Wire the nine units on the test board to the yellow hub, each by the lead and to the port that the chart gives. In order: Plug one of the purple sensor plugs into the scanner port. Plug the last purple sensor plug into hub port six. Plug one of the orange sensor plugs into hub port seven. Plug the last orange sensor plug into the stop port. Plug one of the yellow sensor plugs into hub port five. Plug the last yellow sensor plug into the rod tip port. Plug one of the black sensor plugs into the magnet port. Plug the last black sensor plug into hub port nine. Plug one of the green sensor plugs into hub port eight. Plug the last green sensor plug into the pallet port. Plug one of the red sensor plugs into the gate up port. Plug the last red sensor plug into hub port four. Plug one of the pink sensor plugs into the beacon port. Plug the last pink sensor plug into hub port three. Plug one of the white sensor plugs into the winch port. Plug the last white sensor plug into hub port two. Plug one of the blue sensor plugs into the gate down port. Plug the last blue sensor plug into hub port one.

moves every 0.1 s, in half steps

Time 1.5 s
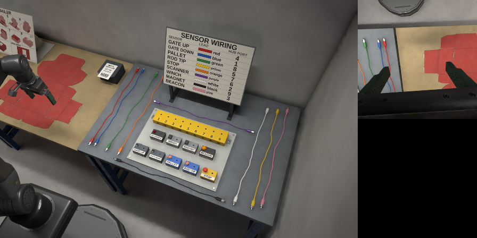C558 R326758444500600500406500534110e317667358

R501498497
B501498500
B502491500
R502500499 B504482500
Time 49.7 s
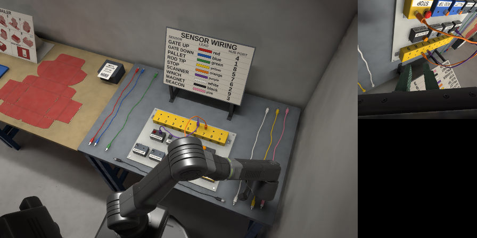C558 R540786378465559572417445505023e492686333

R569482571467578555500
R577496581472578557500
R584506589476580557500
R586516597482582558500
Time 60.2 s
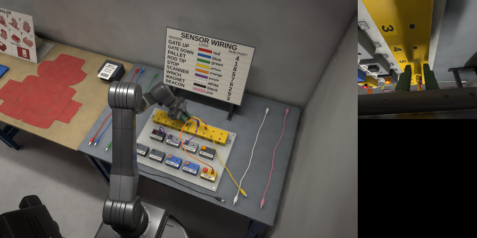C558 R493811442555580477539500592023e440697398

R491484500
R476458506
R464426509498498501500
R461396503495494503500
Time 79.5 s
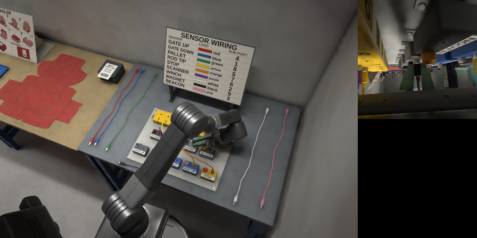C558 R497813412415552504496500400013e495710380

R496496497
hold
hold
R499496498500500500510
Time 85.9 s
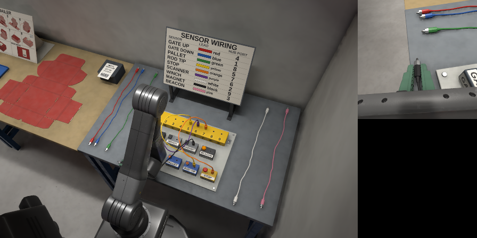C558 R407825393427557538546500589013e461701395

R529444482
R555420467
R579410456
R594410450
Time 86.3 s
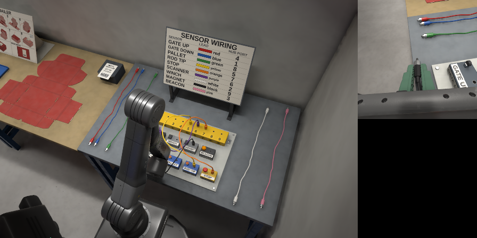C558 R418810387427557538546500589013e461682372

R600414449
R606418464496498497500
R611424482489498492500
R614432508470496478500
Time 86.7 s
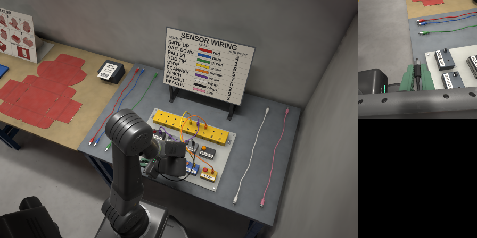C558 R438795380428559537546501589013e453669344

R617438529452496463500
R618440547443500447500
R618442556444506440500
R618446565447512438500
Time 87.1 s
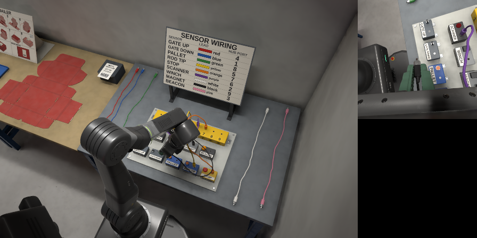C558 R466780387455589507550519584013e441666337

R618452569447518438500
R619464574446524436500
R620474575444528433500
R622488579449534428500
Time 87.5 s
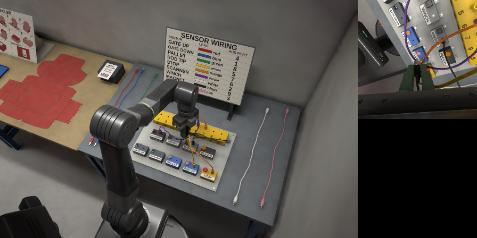C558 R491771402496596473572521566013e445670354

R621502577456534428500
R613528572472526445500
R604556564485516465500
R592586550495508482500
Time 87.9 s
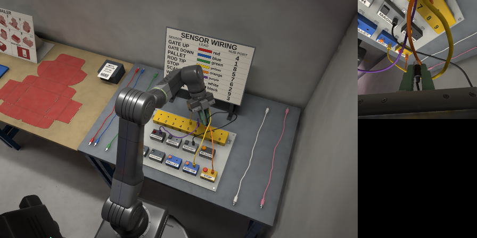C558 R513775416523584451588504547013e455685380

R577608540
R564616533
R552610528
R535584517
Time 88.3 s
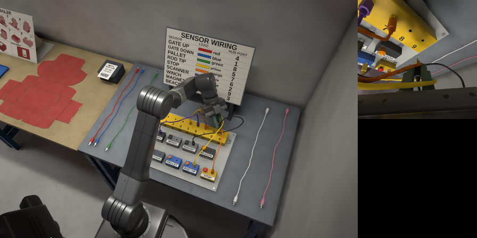C558 R530799425525582449589500545013e467702394

R518556508
R506526503
hold
hold
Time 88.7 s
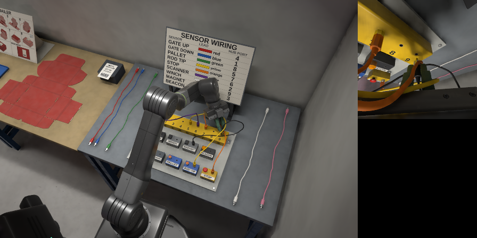C558 R532807426526582449589500545013e469707397

hold
hold
hold
hold
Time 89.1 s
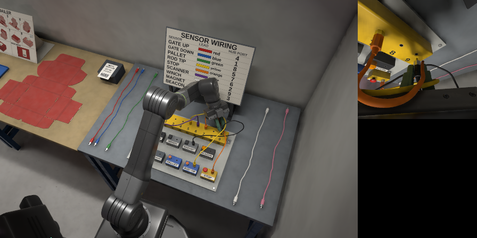C558 R532807426526582449589500546013e469707397

R499506498
R499512498
R499516498
R497514499
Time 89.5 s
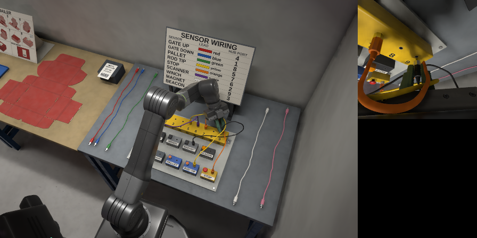C558 R532809426526582449589500545013e470708398

R497516499
R499518498
R499522498
R499524498
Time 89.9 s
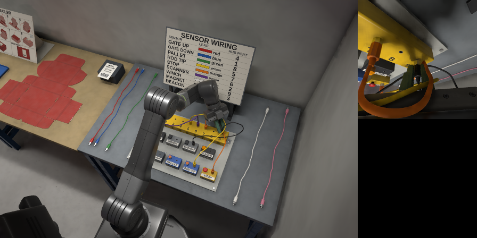C558 R532811427526582449589500546013e470710399

hold
hold
R499506498
R499498498
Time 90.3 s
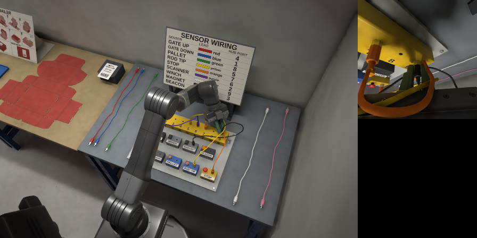C558 R532812427527581448589500546013e470711399

hold
hold
R499498498500500500510
hold
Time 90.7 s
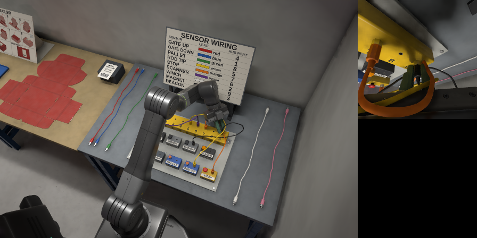C558 R532812427526582449589500545013e470710399

hold
hold
hold
R499498498
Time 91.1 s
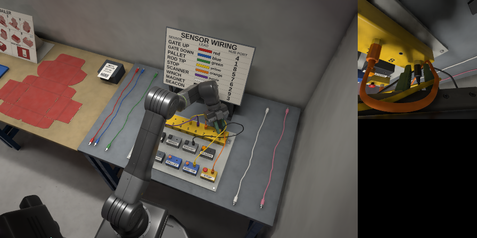C558 R532812426526582449589500545023e470710399

hold
R497492504
R495484507
R489472513
R485464515
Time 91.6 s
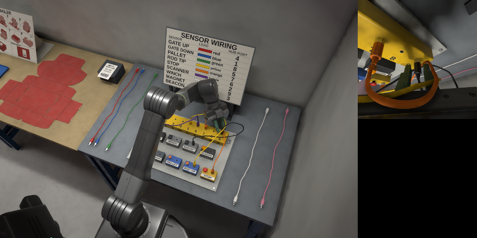C558 R532810428526582449589500545023e469709399

R481454520
R478448519
R476446518
R476448514
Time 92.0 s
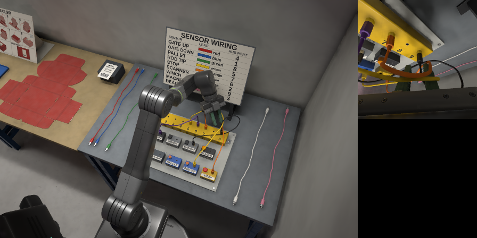C558 R528800432526582449589500546023e465705397

R478458510
R484468504
R491482500
hold
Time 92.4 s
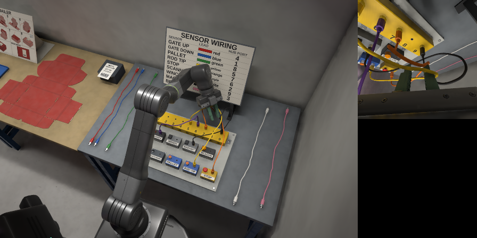C558 R524792434526582449589500546023e462702396

hold
R495466498
R487430501497494499504
R466402517487474498500
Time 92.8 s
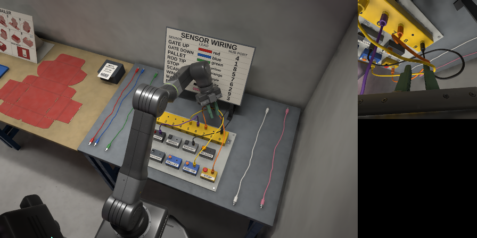C558 R523785434527582449588500547023e461699394

R448398534473452497506
R433416549457432496500
R430446555441420496508
R427468559432416497500
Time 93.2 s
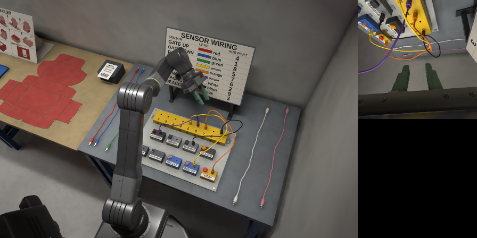C558 R512769442548569446565513575031e447697396

R426480560427418497500
R421490560423422497500
R415498565420426496500
R409506571416430496500
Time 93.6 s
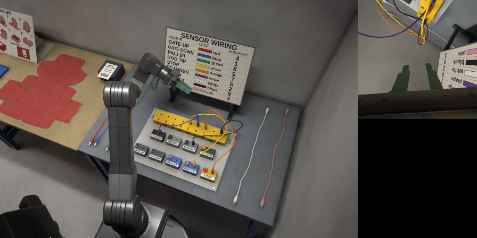C558 R493765457583536458512563577031e432701402

R405512576413432496500
R401518582413436496500
R401522585412438494500
R403530588410440495500
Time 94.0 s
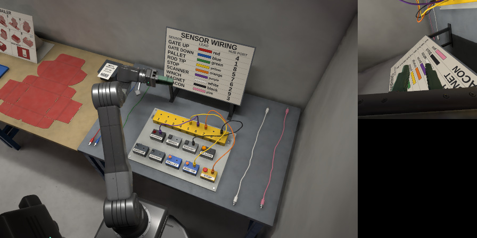C558 R472769475598514487490597522031e419709408

R407536588408442494500
R413542590409442493500
R420546590411440492500
R430552589410438490500
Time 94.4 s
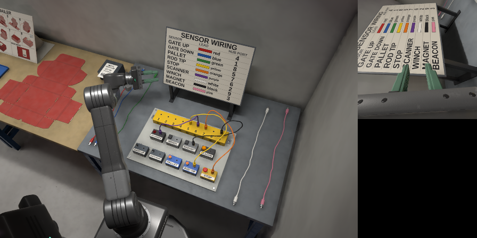C558 R452778494597511522500589454031e409716411

R444556588412436489500
R457560588415434488500
R468564586419430486500
R478572588422426484500
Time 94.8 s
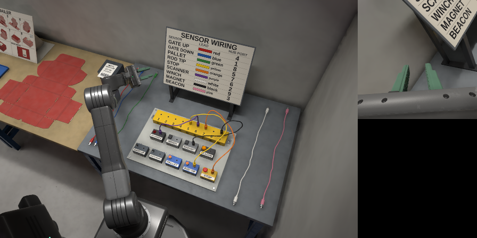C558 R442791513580526554540543419031e410718413

R486580590430424482500
R498586588445434483500
R509586578461448487500
R513570557478468494500
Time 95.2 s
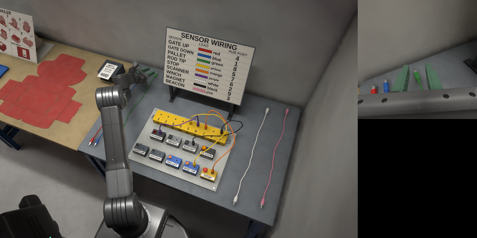C558 R439807529558543570575506434031e417728419

R515548535490484499500
R513524516
hold
hold
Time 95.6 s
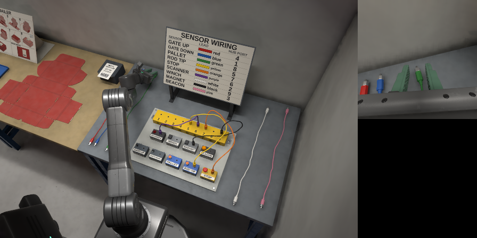C558 R442816536551547572582499443031e420734422

R502496499
hold
R502500499501500502503
R504512500
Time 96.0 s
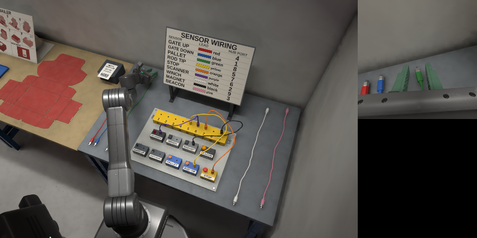C558 R442816537551547572582500443031e420734422

R506524503
R507532505
R507532505
R505526502
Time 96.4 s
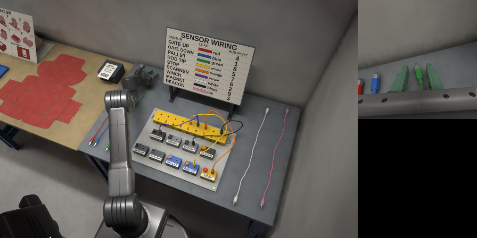C558 R443823538550547572582500443034e421740424

R502518499
R501506497
hold
hold
